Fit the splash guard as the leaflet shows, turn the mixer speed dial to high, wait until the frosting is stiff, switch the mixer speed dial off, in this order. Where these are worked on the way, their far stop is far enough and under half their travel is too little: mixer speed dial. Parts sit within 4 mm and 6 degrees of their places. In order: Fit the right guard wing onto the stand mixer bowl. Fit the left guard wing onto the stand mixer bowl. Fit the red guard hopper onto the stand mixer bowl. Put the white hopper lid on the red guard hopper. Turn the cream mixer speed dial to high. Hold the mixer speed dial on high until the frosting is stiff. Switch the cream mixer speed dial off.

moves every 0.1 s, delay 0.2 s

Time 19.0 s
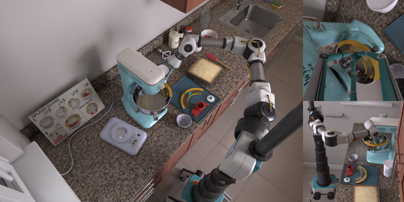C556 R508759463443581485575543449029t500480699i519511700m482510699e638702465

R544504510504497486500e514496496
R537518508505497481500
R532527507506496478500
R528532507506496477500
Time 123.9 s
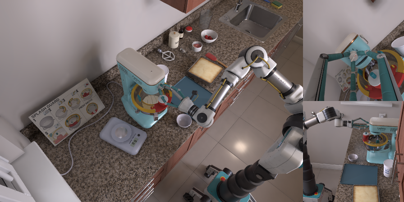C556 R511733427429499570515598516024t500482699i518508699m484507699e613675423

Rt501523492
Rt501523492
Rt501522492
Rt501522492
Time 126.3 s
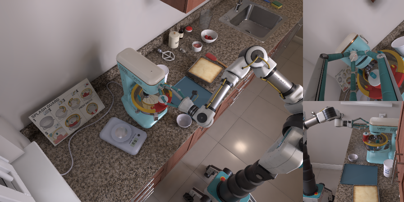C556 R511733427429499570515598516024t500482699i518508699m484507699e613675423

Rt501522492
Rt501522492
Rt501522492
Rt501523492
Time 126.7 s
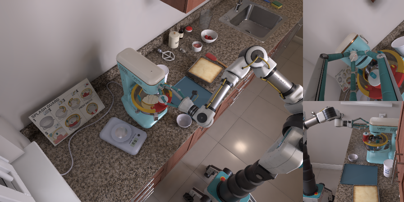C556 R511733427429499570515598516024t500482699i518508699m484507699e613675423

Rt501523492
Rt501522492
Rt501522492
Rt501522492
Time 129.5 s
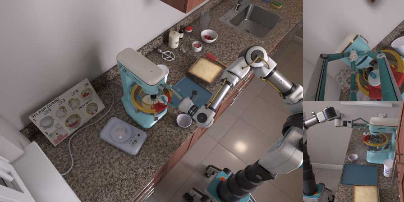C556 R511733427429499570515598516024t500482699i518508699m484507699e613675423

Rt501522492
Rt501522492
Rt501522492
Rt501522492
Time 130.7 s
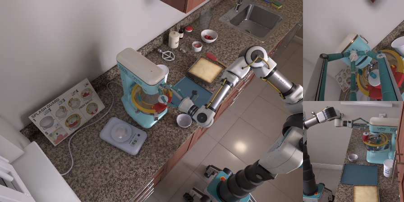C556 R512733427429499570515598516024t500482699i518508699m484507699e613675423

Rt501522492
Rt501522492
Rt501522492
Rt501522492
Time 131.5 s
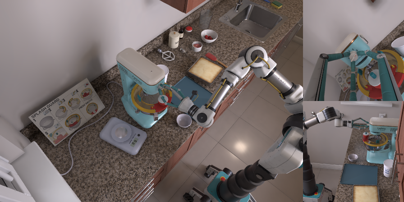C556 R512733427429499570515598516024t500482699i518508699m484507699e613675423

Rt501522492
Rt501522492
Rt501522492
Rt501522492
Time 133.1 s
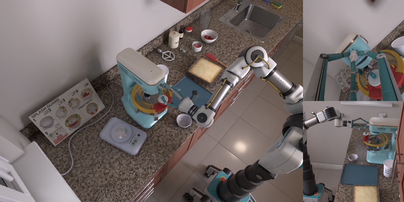C556 R512733427429499570515598516024t500482699i518508699m484507699e613675423

Rt501522492
Rt501522492
Rt501522492
Rt501522492
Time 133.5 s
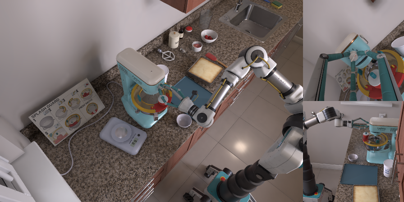C556 R512733427429499570515598516024t500482699i518508699m484507699e613675423

Rt501522492
Rt501522492
Rt501522492
Rt501522492
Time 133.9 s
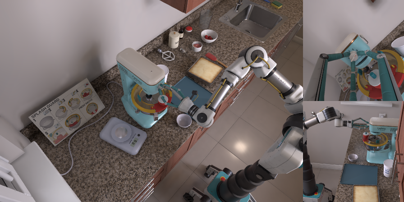C556 R512733427429499570515598516024t500482699i518508699m484507699e613675423

Rt501522492
Rt501522492
Rt501522492
Rt501522492
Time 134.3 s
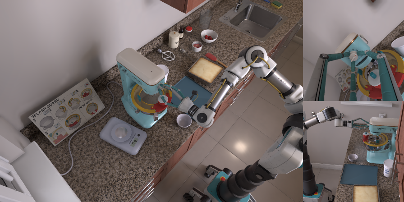C556 R512733427429499570515598516024t500482699i518508699m484507699e613675423

Rt501522492
Rt501522492
Rt501522492
Rt501522492
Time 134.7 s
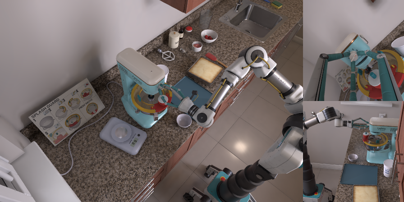C556 R512733427429499570515598516024t500482699i518508699m484507699e613675423

Rt501522492
Rt501522492
Rt501522492
Rt501522492
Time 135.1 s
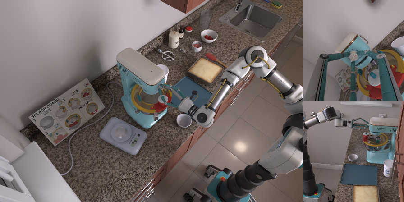C556 R512733427429499570515598516024t500482699i518508699m484507699e613675423

Rt501522492
Rt501522492
Rt501522492
Rt501522492
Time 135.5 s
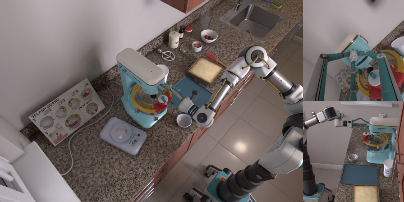C556 R512733427429499570515598516024t500482699i518508699m484507699e613675423

Rt501522492
Rt501522492
Rt501522492
Rt501522492
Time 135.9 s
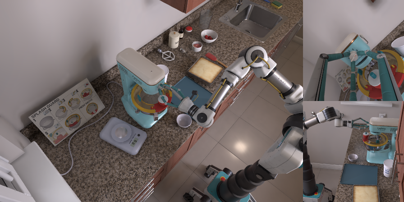C556 R512733427429499570515598516024t500482699i518508699m484507699e613675423

Rt501522492
Rt501522492
Rt501522492
Rt501522492
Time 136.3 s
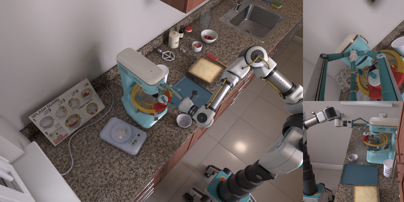C556 R512733427429499570515598516024t500482699i518508699m484507699e613675423

Rt501522492
Rt501522492
Rt501522492
Rt501522492
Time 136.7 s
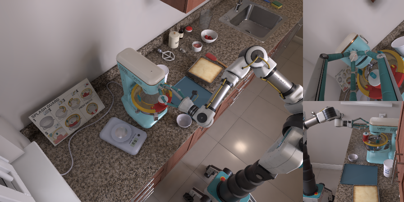C556 R512733427429499570515598516024t500482699i518508699m484507699e613675423

Rt501522492
Rt501522492
Rt501522492
Rt501522492
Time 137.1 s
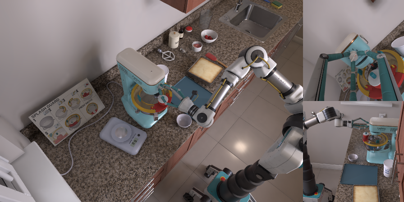C556 R512733427429499570515598516024t500482699i518508699m484507699e613675423

Rt501522492
Rt501522492
Rt501522492m513488494
Rt501522492
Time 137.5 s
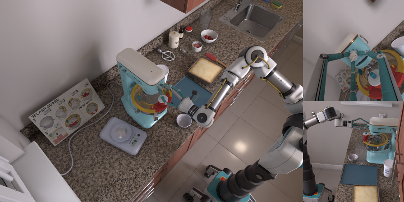C556 R512733427429499570515598516024t500482699i518508699m484507699e613675423

Rt501522492
Rt501522492
Rt501522492
Rt501522492i478482490
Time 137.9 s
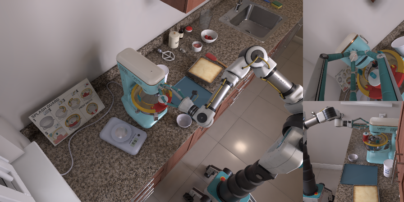C556 R511733427429499570515598516024t500482699i518508699m484507699e613675423

Rt501522492
Rt501522492
Rt501522492
Rt501522492
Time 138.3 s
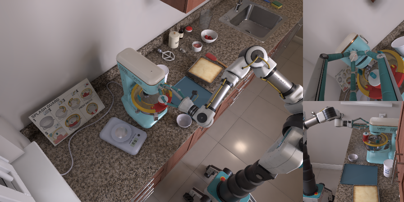C556 R511733427429499570515598516024t500482699i518508699m484507699e613675423

Rt501522492
Rt501522492
Rt501522492
Rt501522492
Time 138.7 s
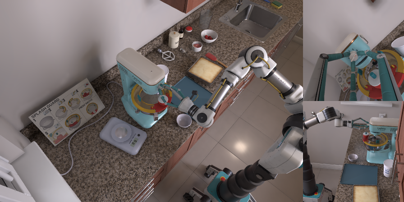C556 R511733427429499570515598516024t500482699i518508699m484507699e613675423

Rt501522492
Rt501522492
Rt501522492
Rt501522492
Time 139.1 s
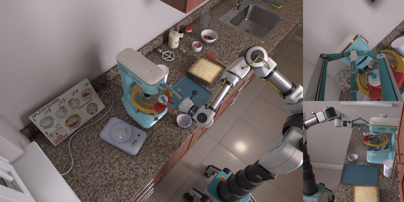C556 R511733427429499570515598516024t500482699i518508699m484507699e613675423

Rt501522492
Rt501522492
Rt501522492
Rt501522492
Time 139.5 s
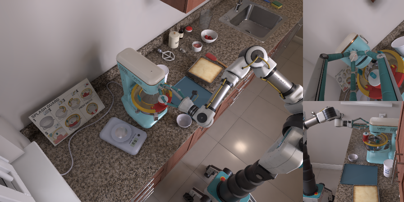C556 R511733427429499570515598516024t500482699i518508699m484507699e613675423

Rt501522492
Rt501522492
Rt501522492
Rt501522492
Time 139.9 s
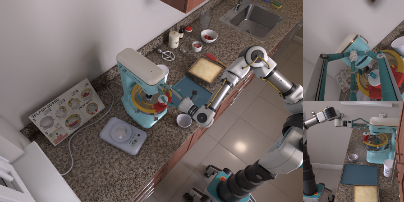C556 R511733427429499570515598516024t500482699i518508699m484507699e613675423

Rt501522492
Rt501522492
Rt501522492
Rt501522492
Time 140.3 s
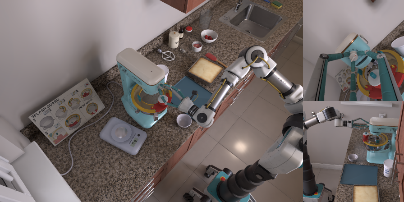C556 R511733427429499570515598516024t500482699i518508699m484507699e613675423

Rt501522492
Rt501522492
Rt501522492
Rt501522492
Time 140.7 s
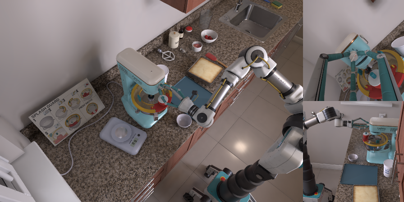C556 R511733427429499570515598516024t500482699i518508699m484507699e613675423

Rt501522492
Rt501522492
Rt501522492
Rt501522492
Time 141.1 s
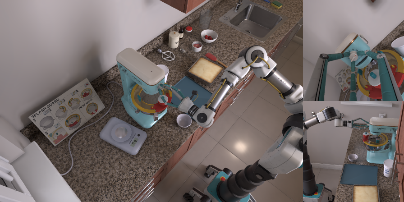C556 R511733427429499570515598516024t500482699i518508699m484507699e613675423

Rt501522492
Rt501522492
Rt501522492
Rt501522492
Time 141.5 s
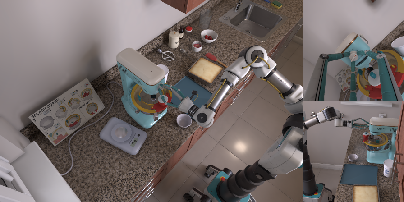C556 R511733427429499570515598516024t500482699i518508699m484507699e613675423

Rt501522492
Rt501522492
Rt501522492
Rt501522492
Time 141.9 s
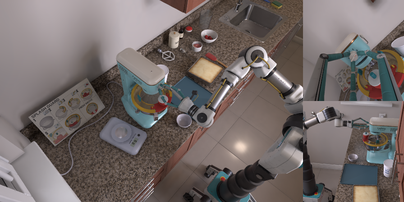C556 R511733427429499570515598516024t500482699i518508699m484507699e613675423

Rt501522492
Rt501522492
Rt501522492
Rt501522492
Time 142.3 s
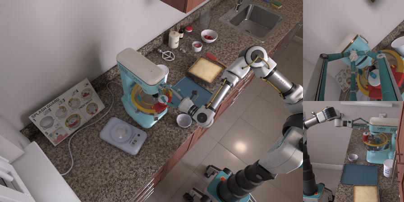C556 R511733427429499570515598516024t500482699i518508699m484507699e613675423

Rt501522492
Rt501522492
Rt501522492
Rt501522492
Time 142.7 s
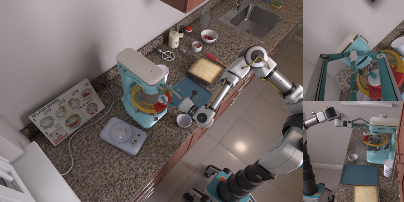C556 R511733427429499570515598516024t500482699i518508699m484507699e613675423

Rt501522492
Rt501522492
Rt501522492
Rt501522492
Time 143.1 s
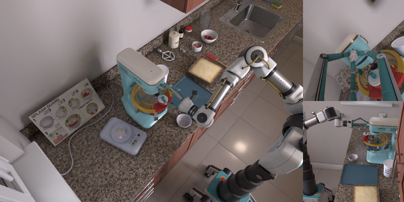C556 R511733427429499570515598516024t500482699i518508699m484507699e613675423

Rt501522492
Rt501522492
Rt501522492
Rt501522492
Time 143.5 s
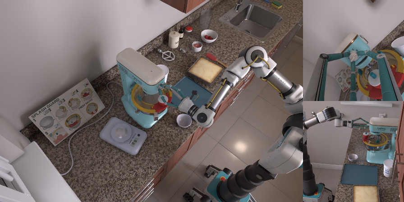C556 R511733427429499570515598516024t500482699i518508699m484507699e613675423

Rt501522492
Rt501522492
Rt501522492
Rt501522492
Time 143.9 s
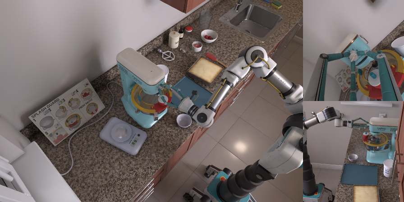C556 R511733427429499570515598516024t500482699i518508699m484507699e613675423

Rt501522492
Rt501522492
Rt501522492
Rt501522492
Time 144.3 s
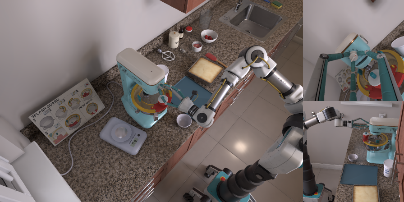C556 R511733427429499570515598516024t500482699i518508699m484507699e613675423

Rt501522492
Rt501522492
Rt501522492
Rt501522492
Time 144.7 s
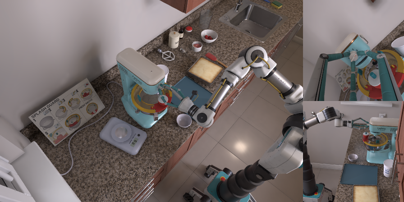C556 R511733427429499570515598516024t500482699i518508699m484507699e613675423

Rt501522492
Rt501522492
Rt501522492
Rt501522492
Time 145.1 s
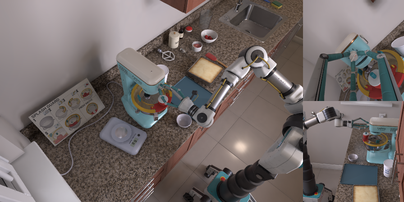C556 R511733427429499570515598516024t500482699i518508699m484507699e613675423

Rt501522492
Rt501522492
Rt501522492
Rt501522492
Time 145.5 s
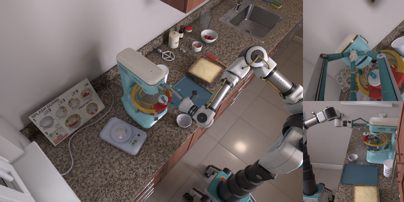C556 R511733427429499570515598516024t500482699i518508699m484507699e613675423

Rt501522492
Rt501522492
Rt501522492
Rt501522492
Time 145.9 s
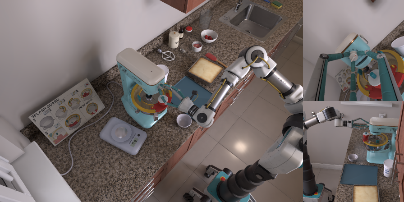C556 R511733427429499570515598516024t500482699i518508699m484507699e613675423

Rt501522492
Rt501522492
Rt501522492
Rt501522492
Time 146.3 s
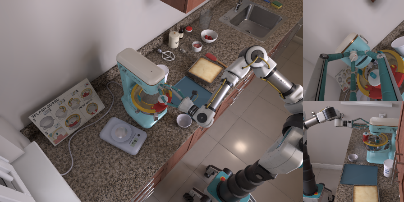C556 R511733427429499570515598516024t500482699i518508699m484507699e613675423

Rt501522492
Rt501522492
Rt501522492
Rt501522492
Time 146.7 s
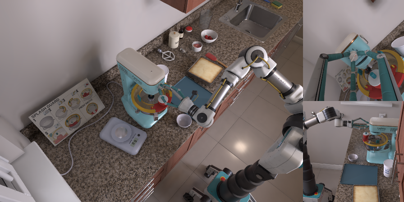C556 R511733427429499570515598516024t500482699i518508699m484507699e613675423

Rt501522492
Rt501522492
Rt501522492
Rt501522492
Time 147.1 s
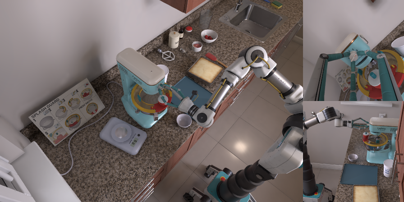C556 R511733427429499570515598516024t500482699i518508699m484507699e613675423

Rt501522492
Rt501522492
Rt501522492
Rt501522492
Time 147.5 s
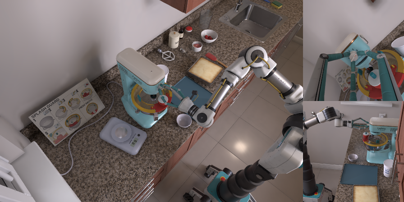C556 R511733427429499570515598516024t500482699i518508699m484507699e613675423

Rt501522492
Rt501522492
Rt501522492
Rt501522492
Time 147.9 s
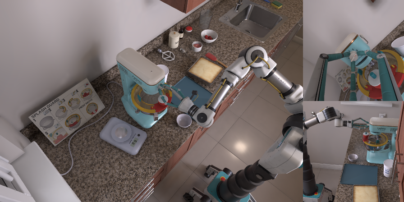C556 R511733427429499570515598516024t500482699i518508699m484507699e613675423

Rt501522492
Rt501522492
Rt501522492
Rt501522492
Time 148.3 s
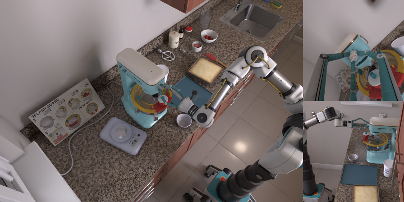C556 R511733427429499570515598516024t500482699i518508699m484507699e613675423

Rt501522492
Rt501522492
Rt501522492
Rt501522492
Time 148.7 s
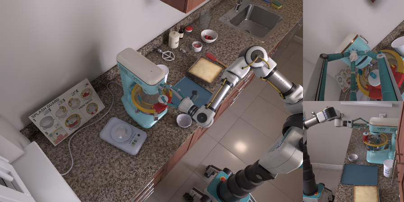C556 R511733427429499570515598516024t500482699i518508699m484507699e613675423

Rt501522492
Rt501522492
Rt501522492
Rt501522492
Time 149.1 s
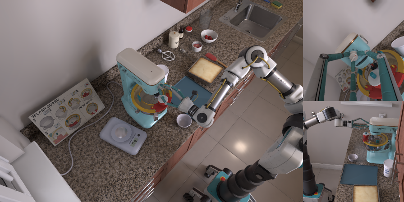C556 R511733427429499570515598516024t500482699i518508699m484507699e613675423

Rt501522492
Rt501522492
Rt501522492
Rt501522492
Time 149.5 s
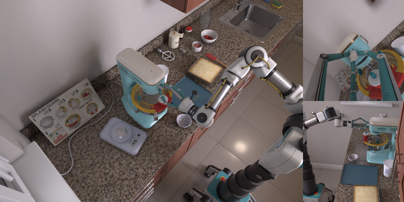C556 R511733427429499570515598516024t500482699i518508699m484507699e613675423

Rt501522492
Rt501522492
Rt501522492
Rt501522492
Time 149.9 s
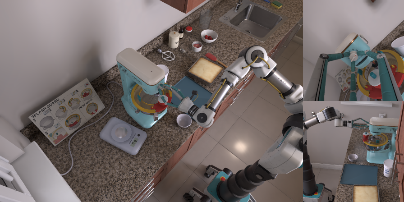C556 R511733427429499570515598516024t500482699i518508699m484507699e613675423

Rt501522492
Rt501522492
Rt501522492
Rt501522492
